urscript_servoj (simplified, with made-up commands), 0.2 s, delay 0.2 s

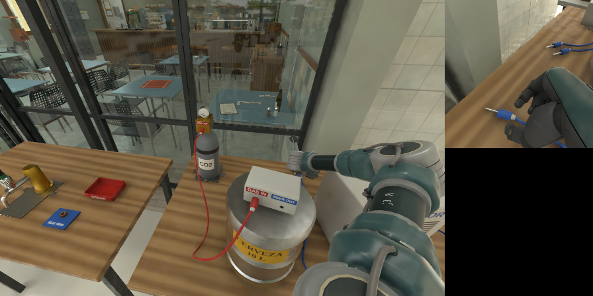R joints 81 93 -119 76 -140 55 -23, 325 -775 75, 42 -34 -84, -62 -78 0, 14, tips 15 27 124, 15 67 125, 6 43 74, -10 40 66, -22 39 60. Torso joints 729. Base. Head -44 36. Camera 114 -68 666, 58 -56 -59, -70 -72 0
servoj([1.4200, 1.6174, -2.0778, 1.3280, -2.4374, 0.9590, -0.3957])
rq_move(219)
set_thumb([0.015, 0.027, 0.124])
set_index([0.015, 0.067, 0.125])
set_middle([0.006, 0.043, 0.074])
set_ring([-0.010, 0.040, 0.066])
set_little([-0.022, 0.039, 0.060])
set_torso([0.729])
set_base([0.000, 0.000, 0.0000])
set_head([-0.7696, 0.6229])

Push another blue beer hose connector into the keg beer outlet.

servoj([1.3166, 1.4985, -2.1500, 1.1419, -2.3647, 0.7994, -0.3301])
rq_move(218)
set_thumb([0.015, 0.027, 0.125])
set_index([0.015, 0.068, 0.125])
set_little([-0.021, 0.039, 0.060])
set_base([0.000, 0.000, 0.0001])
